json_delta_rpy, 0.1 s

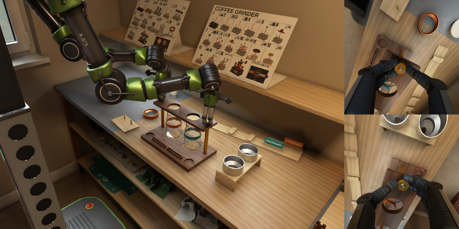R 513 -461 1020, 0 0 -100, -90 -43 0, 14, tips 0 -16 144, 12 12 145, -12 20 146. L 511 -167 1021, 0 1 -100, 92 39 0, 16, tips 0 17 144, 12 -16 146, -12 -17 146. Base. Camera -247 -1043 1623, 58 62 -52, 73 -68 0

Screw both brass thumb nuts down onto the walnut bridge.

{"right": {"grip": 0.14, "thumb": {"thumb_x": 0.0, "thumb_y": -1.5, "thumb_z": 0.3}, "index": {"index_x": 0.0, "index_y": 1.4, "index_z": 0.2}, "middle": {"middle_x": 0.0, "middle_y": 1.3, "middle_z": 0.2}}, "left": {"grip": 0.15, "thumb": {"thumb_x": 0.0, "thumb_y": 1.5, "thumb_z": 0.2}, "index": {"index_x": 0.0, "index_y": -1.4, "index_z": 0.3}, "middle": {"middle_x": 0.0, "middle_y": -1.3, "middle_z": 0.2}}}
